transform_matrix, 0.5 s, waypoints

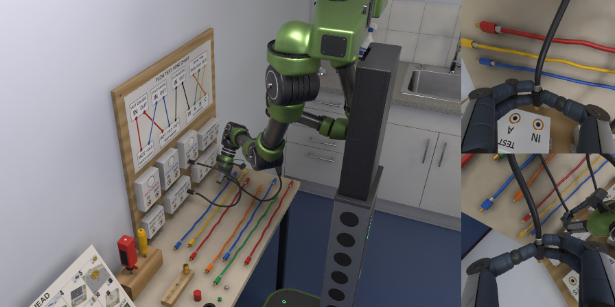R 338 -236 1031, 45 21 -87, 47 78 43, 7, tips 0 -10 126, 12 13 131, -12 14 132. L 460 -112 925, 20 -15 -97, -5 98 -16, 6, tips 0 10 125, 12 -13 131, -12 -14 131. Base. Camera -260 1354 2106, 36 -76 -54, -91 -42 -1
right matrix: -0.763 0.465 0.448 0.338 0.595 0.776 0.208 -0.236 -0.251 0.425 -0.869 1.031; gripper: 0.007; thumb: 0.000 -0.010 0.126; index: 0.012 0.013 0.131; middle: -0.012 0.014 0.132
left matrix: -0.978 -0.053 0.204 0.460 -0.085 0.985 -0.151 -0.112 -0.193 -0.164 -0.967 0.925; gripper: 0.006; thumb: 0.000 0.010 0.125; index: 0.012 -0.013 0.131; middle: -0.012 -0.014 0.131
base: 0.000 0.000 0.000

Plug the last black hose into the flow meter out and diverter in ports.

right matrix: -0.797 0.415 0.439 0.345 0.549 0.800 0.241 -0.207 -0.252 0.433 -0.865 1.032; gripper: 0.000; thumb: 0.000 0.000 0.120; index: 0.012 0.000 0.124; middle: -0.012 0.001 0.124
left matrix: -0.978 0.052 0.204 0.496 0.035 0.996 -0.083 -0.097 -0.208 -0.074 -0.975 0.918; gripper: 0.000; thumb: 0.000 -0.003 0.117; index: 0.012 0.001 0.122; middle: -0.012 0.001 0.121
